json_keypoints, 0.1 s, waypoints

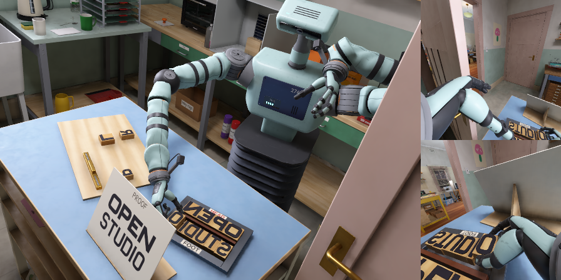R 673 -98 42, 4 80 -59, 100 -5 0, 29, tips 13 10 104, 13 68 105, 6 37 53. L 458 121 412, 52 -51 -69, -76 -64 -10, 81, tips 13 10 103, 18 -89 104, 3 -89 105. Base. Camera 1283 205 771, -78 -31 -55, -45 88 15
{"right": {"points": [668.7, -195.0, 113.4, 648.7, -97.3, 42.3, 698.0, -99.7, 42.2], "thumb": [12.9, 10.3, 104.2], "index": [13.0, 67.6, 105.3], "middle": [5.5, 37.0, 53.1]}, "left": {"points": [396.5, 182.2, 494.8, 420.0, 88.8, 407.4, 496.8, 153.0, 417.3], "thumb": [12.6, 10.3, 103.3], "index": [17.8, -89.0, 104.3], "middle": [3.4, -89.5, 105.3]}, "base": [0.0, 0.0, 0.000]}

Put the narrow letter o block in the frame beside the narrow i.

{"right": {"points": [669.2, -192.1, 106.5, 655.8, -94.7, 35.4, 691.3, -96.3, 35.5], "thumb": [13.9, 25.2, 102.4], "index": [14.1, 53.9, 103.4], "middle": [5.5, 37.0, 53.0]}, "left": {"points": [396.2, 181.2, 495.2, 419.6, 88.0, 407.5, 496.5, 152.1, 417.6]}, "base": [0.1, -0.5, 0.000]}
